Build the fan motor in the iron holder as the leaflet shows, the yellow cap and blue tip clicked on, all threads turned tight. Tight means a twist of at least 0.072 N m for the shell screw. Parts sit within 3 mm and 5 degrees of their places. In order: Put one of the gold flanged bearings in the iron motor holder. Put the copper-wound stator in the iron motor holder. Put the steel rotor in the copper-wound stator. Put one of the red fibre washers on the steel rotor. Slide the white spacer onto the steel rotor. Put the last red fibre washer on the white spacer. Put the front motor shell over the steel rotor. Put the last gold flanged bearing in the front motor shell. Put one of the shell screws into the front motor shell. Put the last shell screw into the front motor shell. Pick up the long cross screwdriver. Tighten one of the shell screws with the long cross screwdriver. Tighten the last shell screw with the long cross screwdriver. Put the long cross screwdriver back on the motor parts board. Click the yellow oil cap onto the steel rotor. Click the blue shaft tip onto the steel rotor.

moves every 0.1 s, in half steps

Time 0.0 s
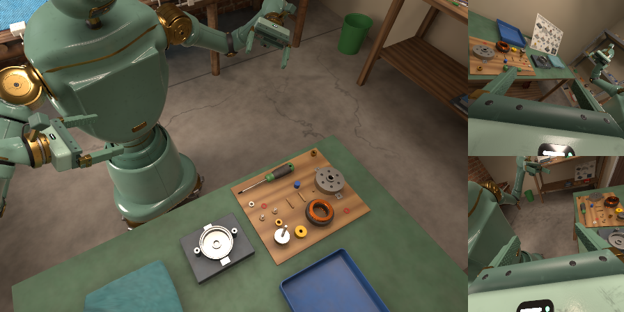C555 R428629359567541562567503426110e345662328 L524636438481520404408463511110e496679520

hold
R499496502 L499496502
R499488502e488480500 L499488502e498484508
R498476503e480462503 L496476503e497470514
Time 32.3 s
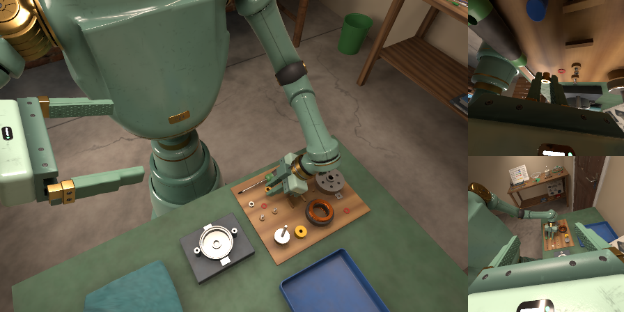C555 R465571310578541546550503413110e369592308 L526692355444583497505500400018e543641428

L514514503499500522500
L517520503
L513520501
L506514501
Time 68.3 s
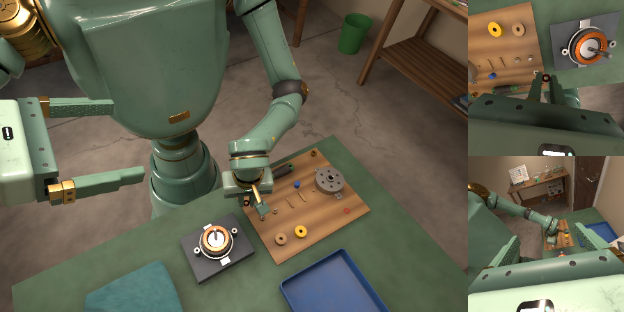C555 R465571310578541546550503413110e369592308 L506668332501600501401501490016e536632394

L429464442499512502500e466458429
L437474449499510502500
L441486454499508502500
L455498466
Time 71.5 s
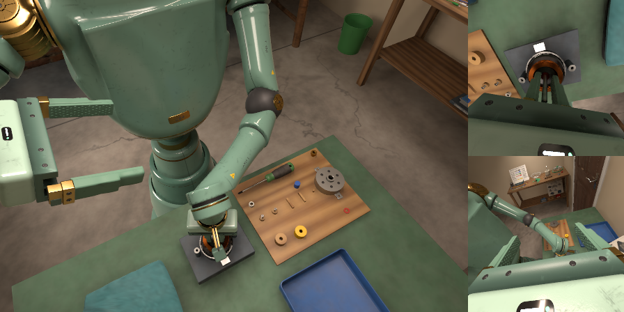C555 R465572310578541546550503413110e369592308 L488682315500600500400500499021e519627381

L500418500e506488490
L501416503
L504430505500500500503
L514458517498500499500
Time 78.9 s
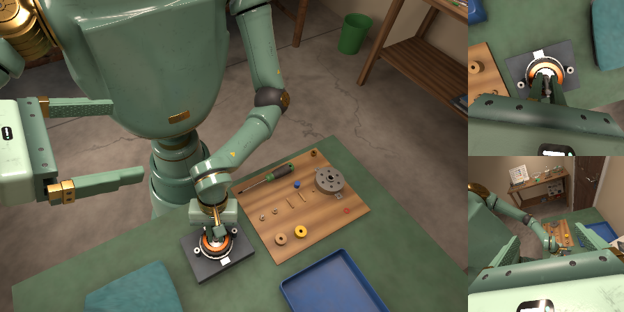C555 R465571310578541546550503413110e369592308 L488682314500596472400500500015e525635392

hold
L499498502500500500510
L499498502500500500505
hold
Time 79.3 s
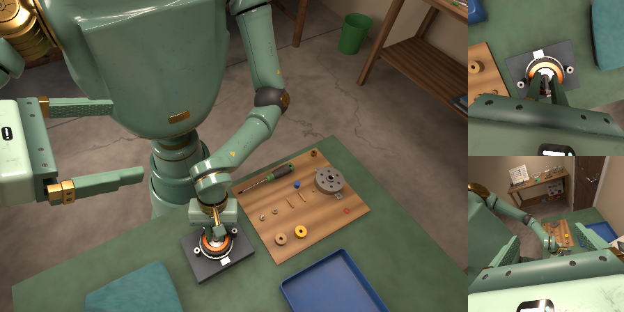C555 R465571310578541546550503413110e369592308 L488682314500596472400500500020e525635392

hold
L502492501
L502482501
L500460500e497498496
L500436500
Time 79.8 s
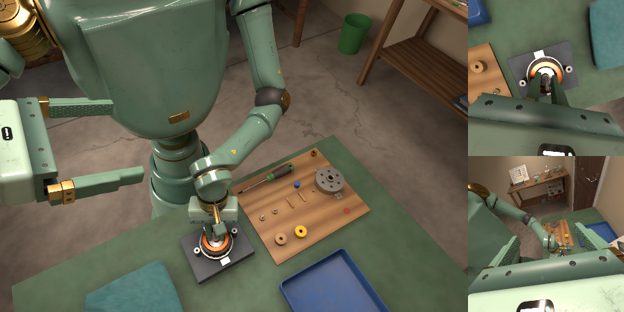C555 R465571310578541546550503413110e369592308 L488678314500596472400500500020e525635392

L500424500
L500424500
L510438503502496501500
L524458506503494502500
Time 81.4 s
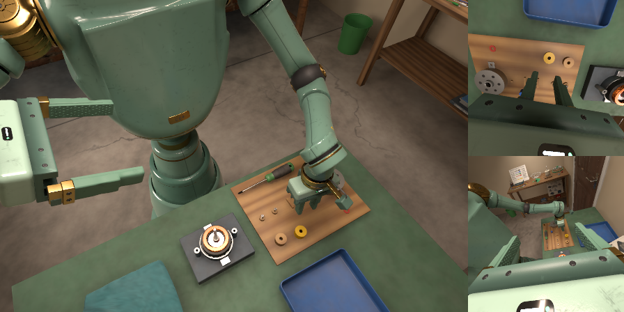C555 R465572310578541546550503413110e369592308 L550674332502600490407498462032e552630409

L614526534511480501504e526482515
L610524533509482500500e523482508
L598528529508482502500
L587534525506484501500
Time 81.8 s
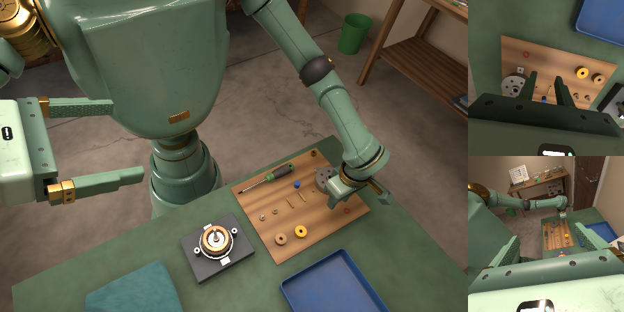C555 R465571310578541546550503413110e369592308 L573680339500600497414499449036e556626411

L567544519504490500500
L550550514503494499500
L533548511
L518538505
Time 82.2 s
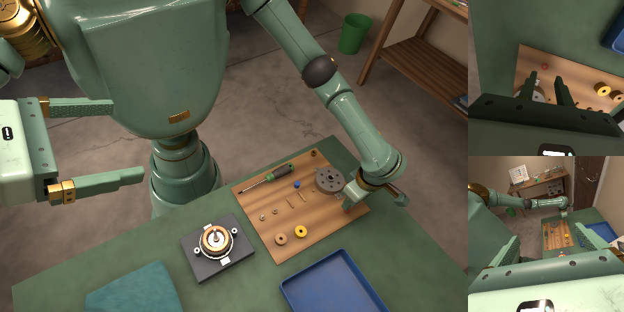C555 R465572310578541546550503413110e369592308 L585690343499600500417499444036e557625408

L508522502499500497500
hold
L500502500
hold
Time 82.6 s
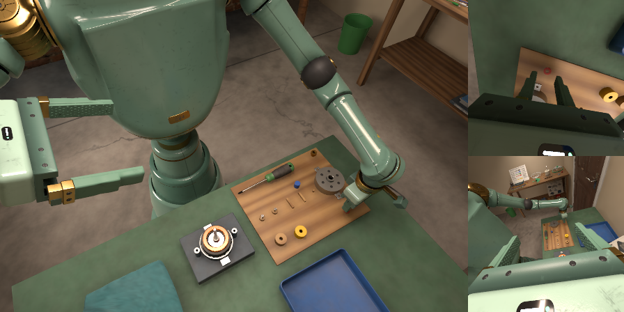C555 R465571310578541546550503413110e369592308 L586693343500600500417500444036e556625408

hold
L498508499
L497518498
L497528498
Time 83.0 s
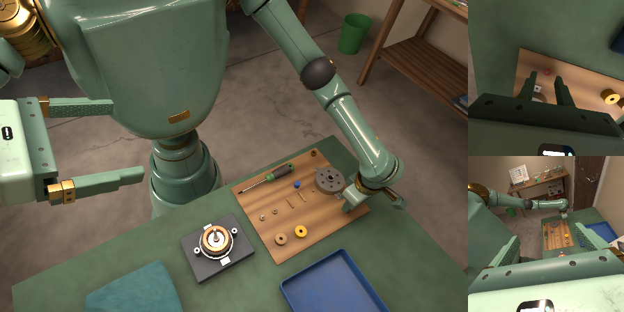C555 R465571310578541546550503413110e369592308 L586695343500600500417500444036e555625407

L497534498500500500490
L498528499
L500516500
L501506503
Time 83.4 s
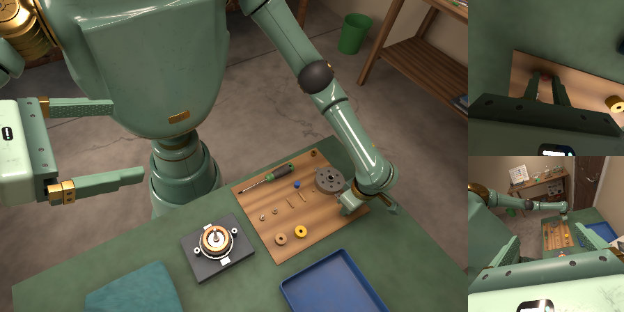C555 R465572310578541546550503413110e369592308 L585700342500600500417500444026e554625404

L499502502
hold
L499502502500502500494
hold
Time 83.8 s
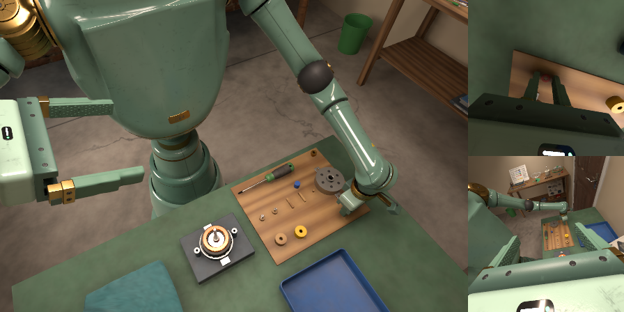C555 R465571310578541546550503413110e369592308 L585701342500600500417500444026e554625404

hold
hold
L501500503500500500491
hold
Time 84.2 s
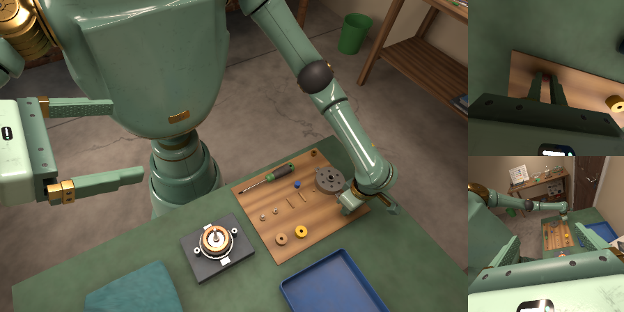C555 R465571310578541546550503413110e369592308 L585701342500600500416500445017e554625404

hold
hold
L500488500
L500472500
L498446499
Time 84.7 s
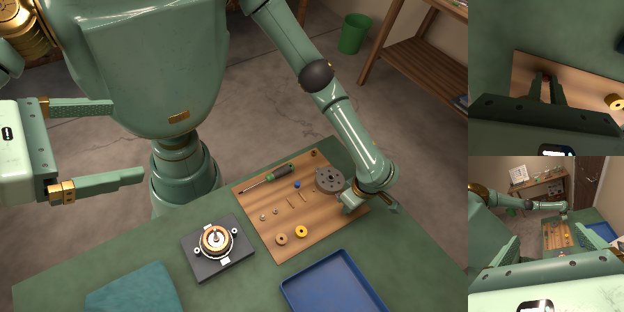C555 R465572310578541546550503413110e369592308 L586698342500600500416500445017e554625406

L494426499
L481414497502502501500
L465414492502506501500
L442430486502510501500
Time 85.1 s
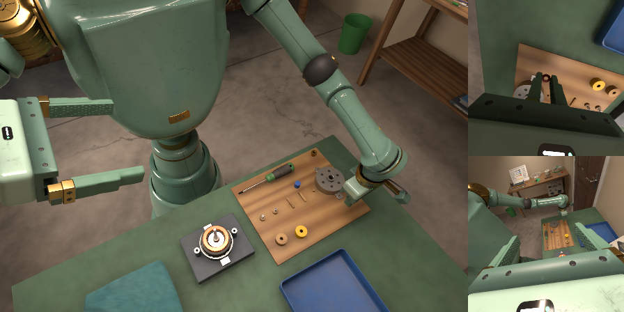C555 R465571310578541546550503413110e369592308 L583684342501600500416500446017e558624410

L424448481502514501500
L403466476502516501500
L391474474501518503500
L381478471499520502500
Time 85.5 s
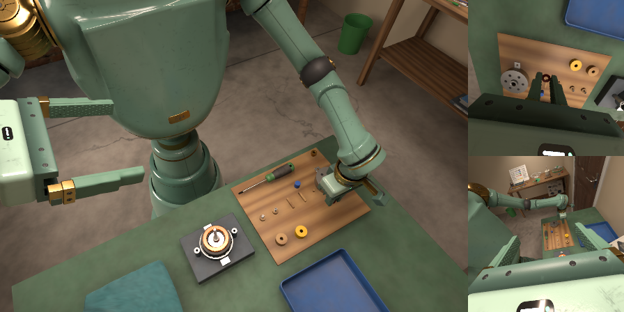C555 R465571310578541547550503413110e369592308 L566674337501600500411501455017e555626408

L380478470500522500500
L375476470502522501500e462510458
L375476470501522503500
L375476470499522502500
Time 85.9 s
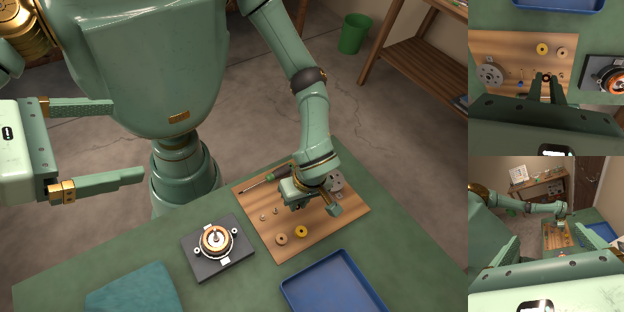C555 R465572310578541546550503413110e369592308 L537668330500600500404500471017e548628400

L379478471500522500500
L379478471500522500500
L381478471500520500500e442494445
L391480474499520502500e439494450
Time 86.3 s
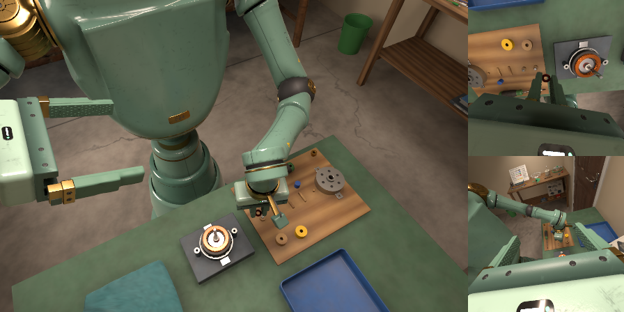C555 R465571310578541546550503413110e369592308 L512664324501600500401501487017e538626389

L401484477499518502500e442492456
L413490479499514502500e444492464
L425498483500510500500
L445506488500506500500
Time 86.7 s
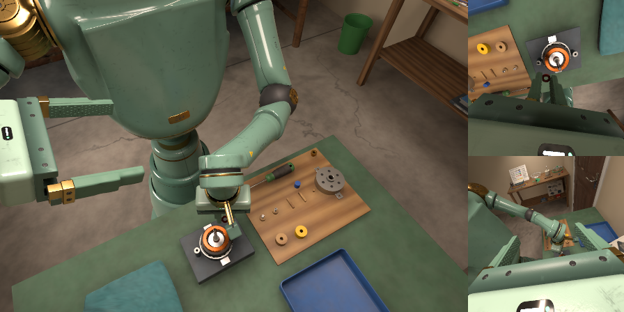C555 R465571310578541546550503413110e369592308 L495662320500600500400500497017e526625381

L465510492
L483508497499502502500
hold
hold
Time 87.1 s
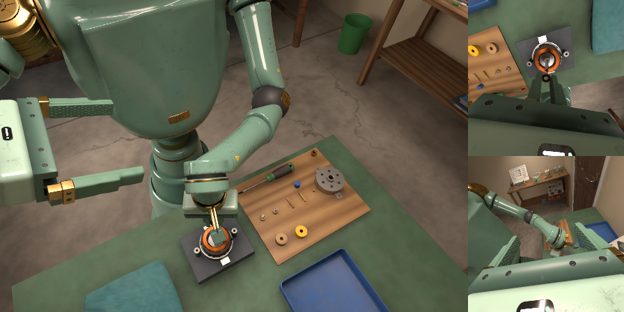C555 R465571310578541546550503413110e369592308 L488664318500600500400500499017e522625380

hold
L502502492
L503504483
L502508485
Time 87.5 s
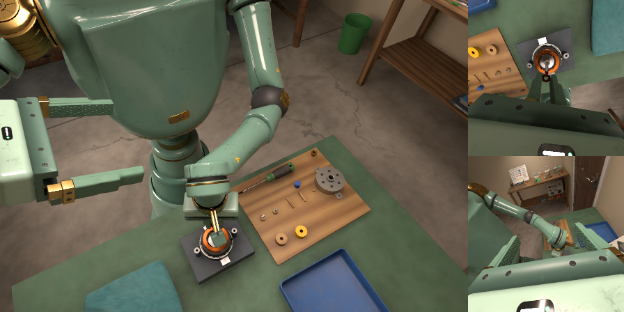C555 R465571310578541546550503413110e369592308 L488664316500600501400500499017e521624379

L500512491498500499500
L500514496
L500516500
L499530502
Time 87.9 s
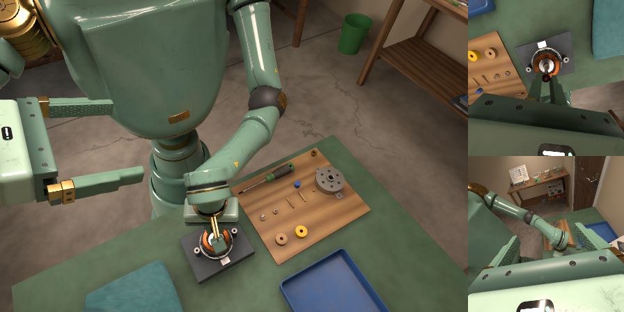C555 R465571310578541546550503413110e369592308 L488667315500600500400500499017e520625379

L500544500
L500552500
L500550500
L499538502
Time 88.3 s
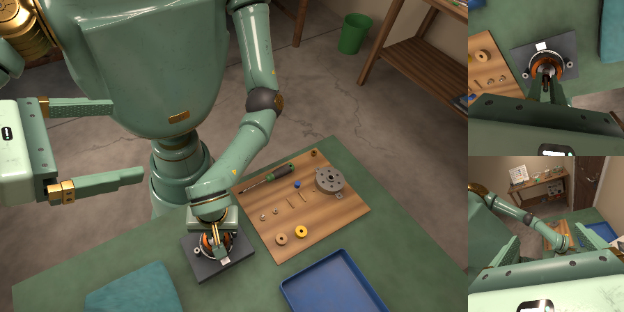C555 R465571310578541546550503413110e369592308 L488678315500600500400500499017e518627380

L499524502
hold
L500502500
hold
hold
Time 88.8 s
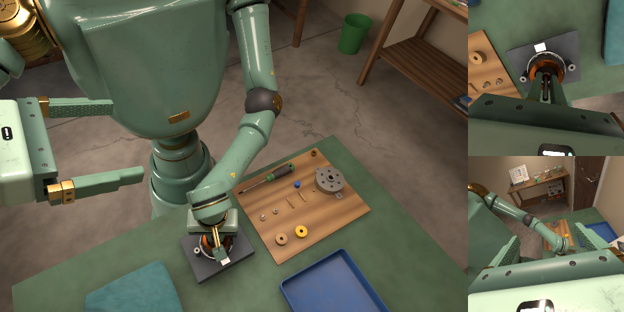C555 R465571310578541546550503413110e369592308 L488681315500600500400500499017e518628381

L499498502500500500510
L500498500500500500506
L500498500
L500486500
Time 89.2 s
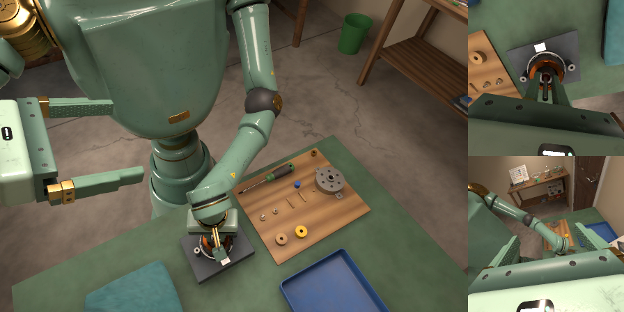C555 R465571310578541546550503413110e369592308 L488681315500600500400500499023e518627381

L499470502
L501446503
L502426501
L503424502500498500500e507486488
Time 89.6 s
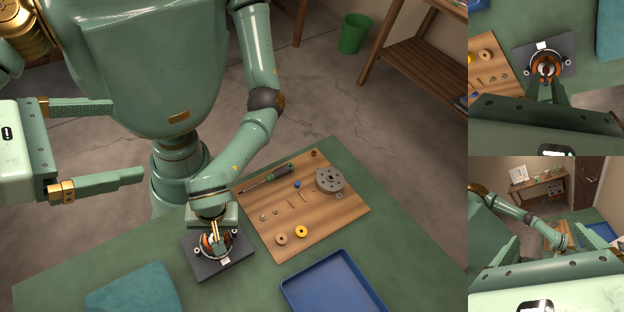C555 R465571310578541546550503413110e369592308 L488670315500600500400500499023e520626380

L509436505500496500506
L522460514498492499500
L541482525497484496515
L562500537496476495500
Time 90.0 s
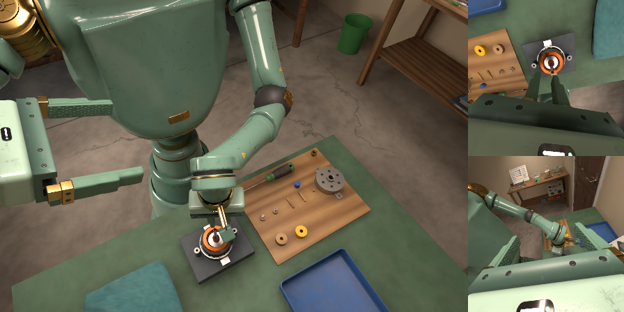C555 R465571310578541546550503413110e369592308 L493661318501600498400501493023e525625381

L578512545493470496527
L593518554491464495500e568530572
L605520563490460492512e568528584
L612522567490458492500e567522590
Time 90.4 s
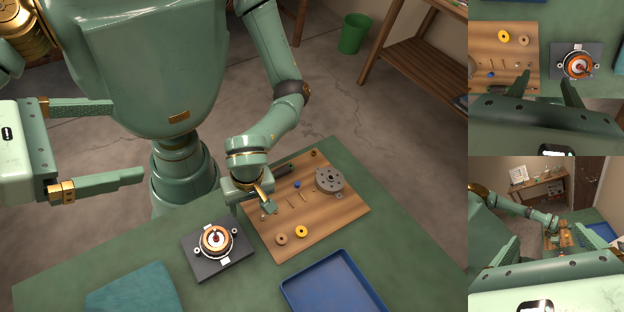C555 R465571310578541546550503413110e369592308 L512664328507599492405504468062e539631395

L613522565490456492512e563516592
L613522565490456492500e555510595
L612522567490458492512e550504596
L612520567490458492500e543498595
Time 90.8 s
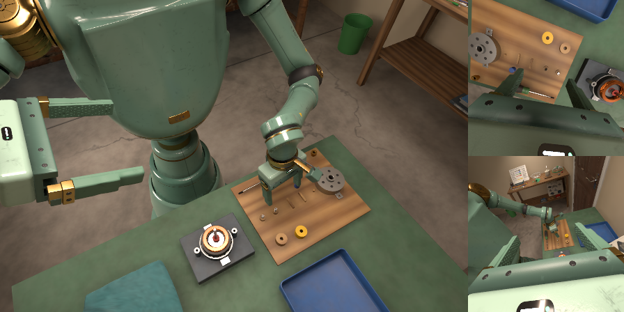C555 R465571310578541546550503413110e369592308 L535669342515598487420504440086e551633415

L612520567490458492511e540492593
L610520566490458492500e535486590
L606520564490460492508e529482584
L596520558490464492500e521482573
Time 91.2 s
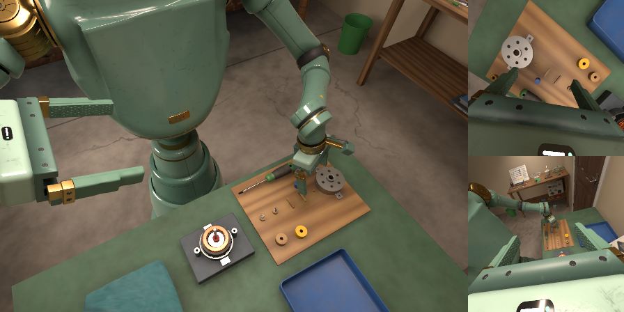C555 R465571310578541546550503413110e369592308 L559673356523596486442502418105e558630434

L582524550492470493504
L566534541494478494500
L553540532497484496500
L534538521498492499500
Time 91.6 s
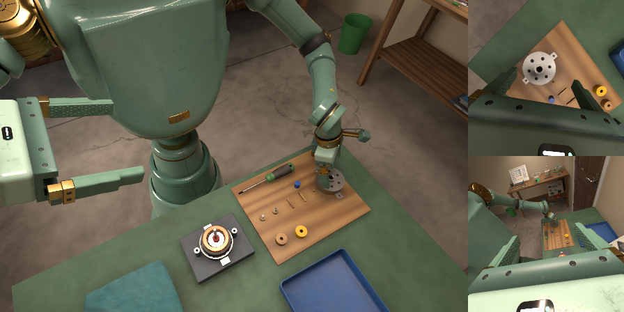C555 R465571310578541546550503413110e369592308 L573680365529595487458500409109e561627444

L520528513
L508516507
hold
hold
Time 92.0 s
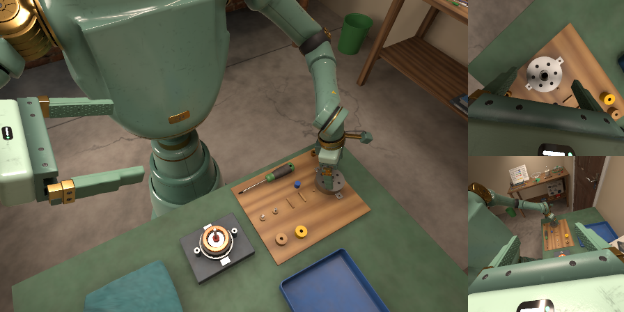C555 R465571310578541546550503413110e369592308 L576684366529595486459500409109e561627446

hold
hold
L500510500
L502524501
L502540501
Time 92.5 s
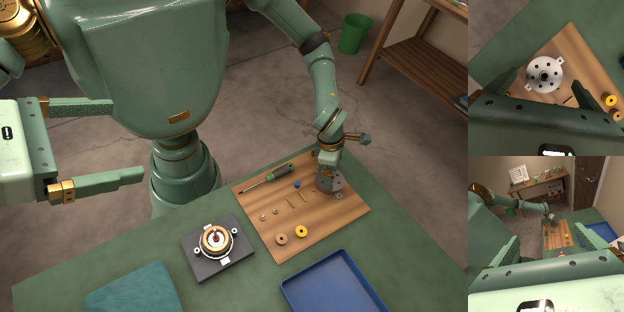C555 R465571310578541546550503413110e369592308 L576686366529595486459500409109e560628446

L500550500
L500546500
L500534500
L499522502
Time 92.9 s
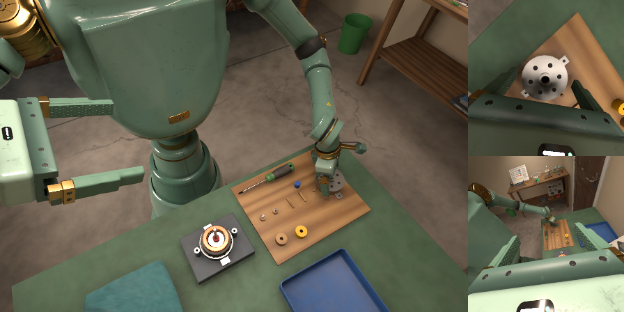C555 R465571310578541546550503413110e369592308 L577695366529595486459500409109e558630445

L499516502
hold
L500502500
hold
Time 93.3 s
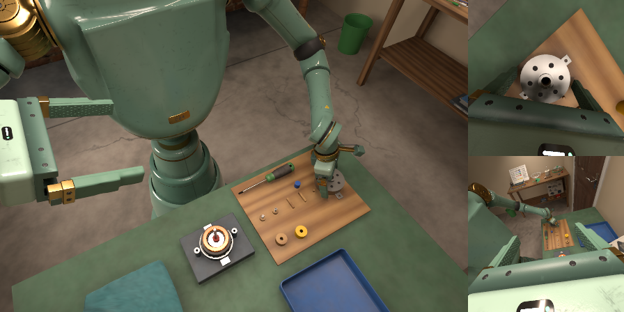C555 R465571310578541546550503413110e369592308 L577698366529595486459500409109e557631445

L500500500500500500460
L500498500500500500460
L500498500500500500460
L500498500500500500490
L499498502500500500490
L499498502500500500490
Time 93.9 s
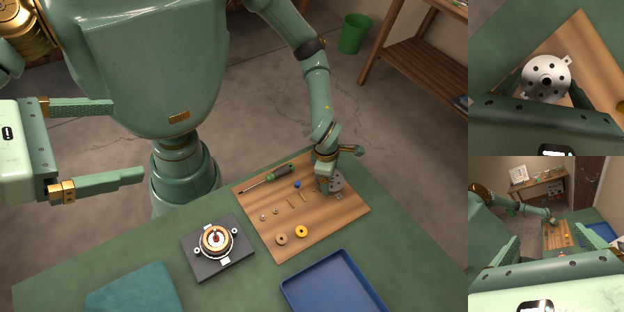C555 R465571310578541546550503413110e369592308 L577698366529595487459500409088e557631444

hold
hold
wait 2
L500486500
L500468500
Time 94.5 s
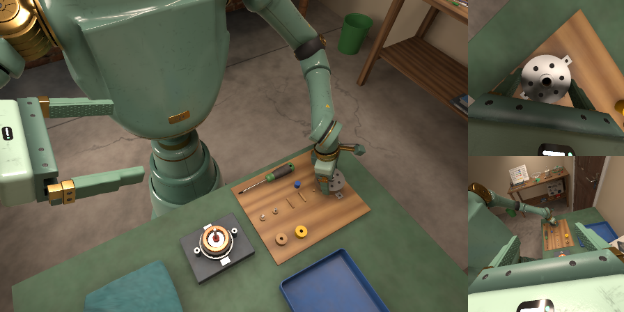C555 R465571310578541546550503413110e369592308 L577696366529595486459500409088e557631445

L500442500e510490506
L495420497500502500500
L478412490500510500500
L462414481501522498500
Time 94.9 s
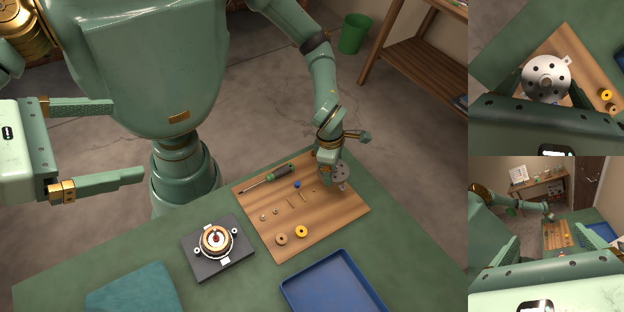C555 R465571310578541546550503413110e369592308 L574680365529594485454500411088e560627446

L441432470500534500500
L422450459502544501500
L404466451502554501500
L390472446500560500500e482522451
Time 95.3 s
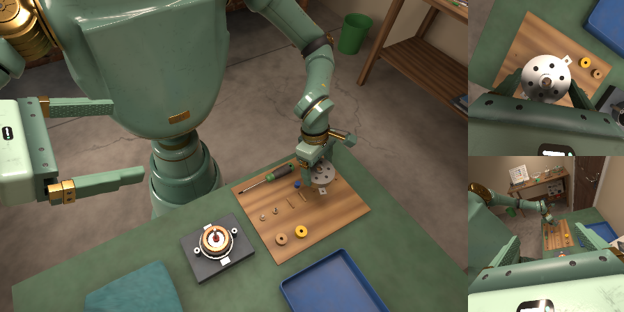C555 R465572310578541546550503413110e369592308 L557670356523595477427501432088e561627440

L384474445499564502500e476524445
L381474443499566502500e473520437
L378474444499566502500e473516430
L380474445499566502500e469514423
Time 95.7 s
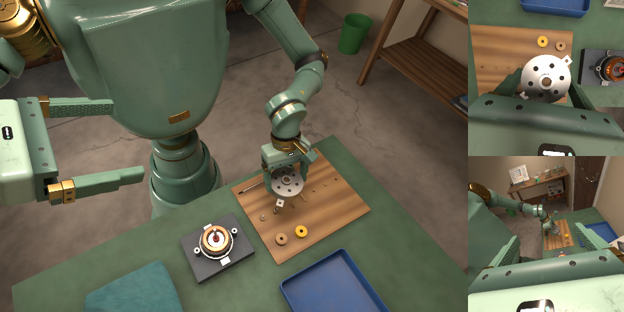C555 R465571310578541546550503413110e369592308 L535666345511595469405501468088e556632427

L379474446499566502500e467510420
L382474448500564500500e463504418
L394476452500558500500e460500423
L406480459499550502500
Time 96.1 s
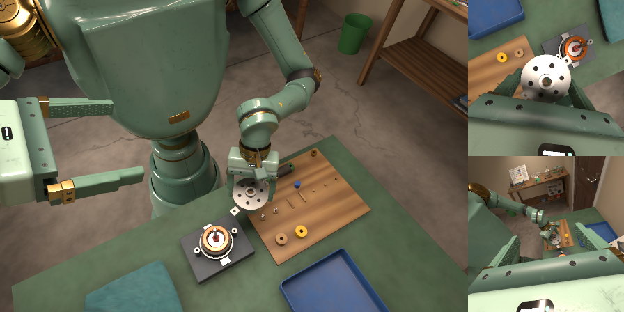C555 R465571310578541546550503413110e369592308 L510661334497595468401501514088e548633409

L416490465499542502500
L426498468499534502500
L445504476499522502500
L465510485499510502500
